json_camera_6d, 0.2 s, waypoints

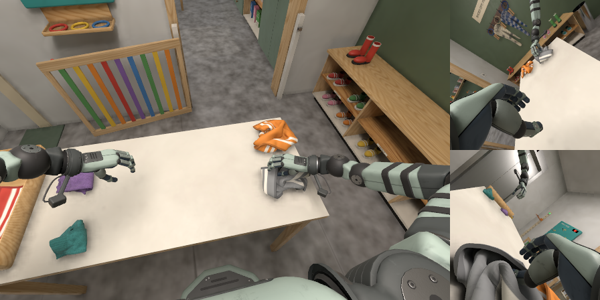R 179 76 725, -52 37 77, -81 -51 -30, 31, tips 13 17 104, 17 61 105, 4 61 105, -10 61 102. L -291 68 575, 14 49 86, -83 53 -17, 40, tips 13 -13 105, 18 -66 105, 3 -66 106, -10 -66 102. Base. Head -12 54. Camera 691, 0 -59 -81
{"right": {"position": [0.179, 0.076, 0.725], "rotation": [-0.277, 0.777, -0.566, -0.809, -0.506, -0.298], "gripper": 0.031, "thumb": [0.013, 0.017, 0.104], "index": [0.017, 0.061, 0.105], "middle": [0.004, 0.061, 0.105], "ring": [-0.010, 0.061, 0.102]}, "left": {"position": [-0.291, 0.068, 0.575], "rotation": [0.543, 0.686, -0.483, -0.828, 0.535, -0.171], "gripper": 0.040, "thumb": [0.013, -0.013, 0.105], "index": [0.018, -0.066, 0.105], "middle": [0.003, -0.066, 0.106], "ring": [-0.010, -0.066, 0.102]}, "base": [0.000, 0.000, 0.000], "head": [-0.209, 0.941]}

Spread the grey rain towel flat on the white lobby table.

{"right": {"position": [0.177, 0.077, 0.728], "rotation": [-0.277, 0.777, -0.566, -0.809, -0.506, -0.299], "gripper": 0.018, "thumb": [0.013, 0.023, 0.104], "index": [0.017, 0.054, 0.105], "middle": [0.004, 0.053, 0.105], "ring": [-0.010, 0.053, 0.102]}, "left": {"position": [-0.292, 0.068, 0.575], "rotation": [0.543, 0.688, -0.481, -0.828, 0.533, -0.173], "gripper": 0.041, "thumb": [0.012, -0.013, 0.105], "index": [0.019, -0.066, 0.106], "middle": [0.002, -0.066, 0.106], "ring": [-0.010, -0.066, 0.102]}, "base": [0.000, 0.000, 0.000], "head": [-0.199, 0.944]}
